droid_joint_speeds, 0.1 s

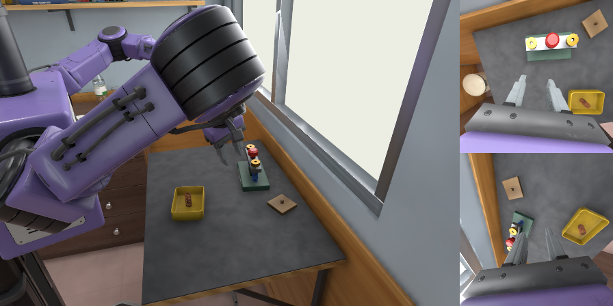R joints 134 33 53 119 86 64 143, 469 -78 180, 29 12 -95, -95 -7 -30, 38. L joints 115 34 68 102 -59 -81 -132, 538 94 172, 24 -8 -97, -63 -77 -10, 41. Torso joints 716. Base. Camera 143 -639 558, 43 75 -50, 86 -50 -2

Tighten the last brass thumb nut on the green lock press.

[0.01, 0.00, 0.00, 0.00, 0.00, 0.01, 0.00, 0.60, 0.07, 0.18, -0.02, 0.31, -0.22, 0.09, 0.23, 0.56, -0.003, 0.000, 0.000, 0.00]
